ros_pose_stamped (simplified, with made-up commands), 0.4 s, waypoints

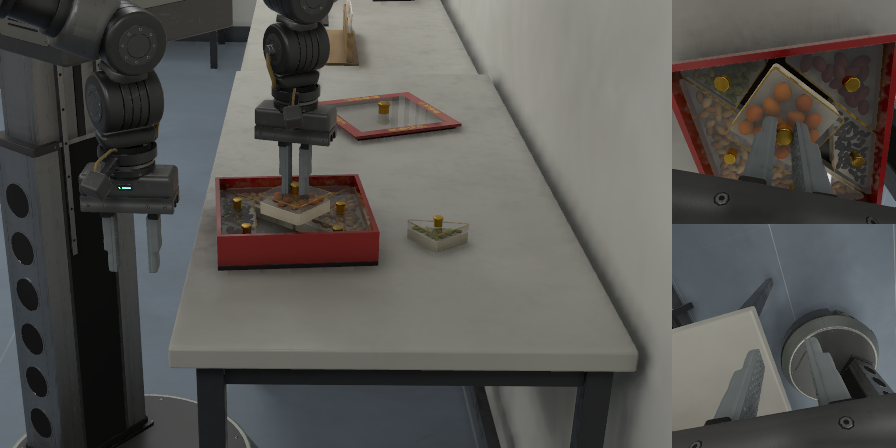R 426 -323 112, 0 0 -100, -81 -59 0, 38. L 405 12 107, 0 0 -100, -91 -41 0, 15. Base. Camera 1353 -1123 691, -56 73 -40, 79 62 2
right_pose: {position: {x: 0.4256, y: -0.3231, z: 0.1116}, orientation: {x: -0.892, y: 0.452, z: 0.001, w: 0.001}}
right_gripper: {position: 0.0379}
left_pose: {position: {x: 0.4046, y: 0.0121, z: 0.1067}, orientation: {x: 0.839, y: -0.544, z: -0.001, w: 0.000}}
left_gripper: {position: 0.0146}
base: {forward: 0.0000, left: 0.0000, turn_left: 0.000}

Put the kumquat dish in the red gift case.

right_pose: {position: {x: 0.4255, y: -0.3232, z: 0.1116}, orientation: {x: -0.892, y: 0.452, z: 0.001, w: 0.001}}
left_pose: {position: {x: 0.4043, y: 0.0135, z: 0.0967}, orientation: {x: 0.836, y: -0.548, z: -0.001, w: 0.000}}
left_gripper: {position: 0.0087}
